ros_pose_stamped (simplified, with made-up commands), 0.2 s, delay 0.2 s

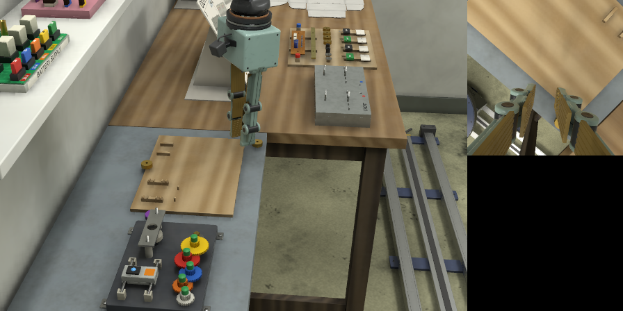R 648 -316 78, 4 3 -100, 56 -83 0, 33. Base. Camera 542 870 759, 9 -84 -53, -99 -10 0
pose: {position: {x: 0.6483, y: -0.3162, z: 0.0782}, orientation: {x: -0.956, y: -0.294, z: -0.024, w: 0.008}}
gripper: {position: 0.0326}
base: {forward: 0.0000, left: 0.0000, turn_left: 0.000}

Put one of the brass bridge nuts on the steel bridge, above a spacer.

pose: {position: {x: 0.6208, y: -0.3815, z: 0.0638}, orientation: {x: -0.980, y: -0.199, z: -0.018, w: 0.003}}
base: {forward: 0.0000, left: -0.0001, turn_left: 0.000}
